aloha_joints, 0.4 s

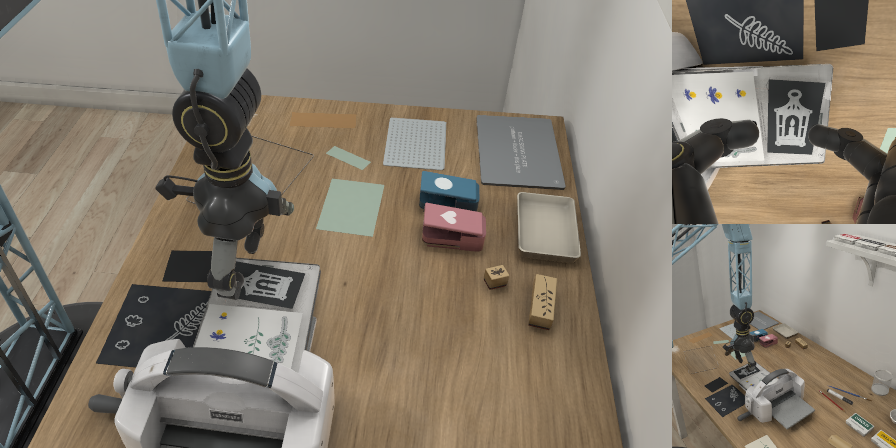R joints 7 51 0 130 -1 -1 -91, 502 -51 868, -1 0 -100, 8 100 0, 47, tips 0 -36 158, 30 122 159, 0 34 160, -30 122 159. Torso joints 690. Camera 735 -637 1557, -12 70 -70, 99 15 -1
[0.117, 0.899, 0.002, 2.272, -0.017, -0.020, -1.592, 0.31, 0.000, -0.036, 0.158, 0.030, 0.122, 0.159, 0.000, 0.034, 0.160, -0.030, 0.122, 0.159, 0.690]

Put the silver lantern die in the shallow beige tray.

[0.094, 0.972, 0.002, 2.203, -0.007, -0.023, -1.569, 0.31, 0.000, -0.036, 0.158, 0.030, 0.126, 0.155, 0.000, 0.034, 0.160, -0.030, 0.126, 0.155, 0.690]
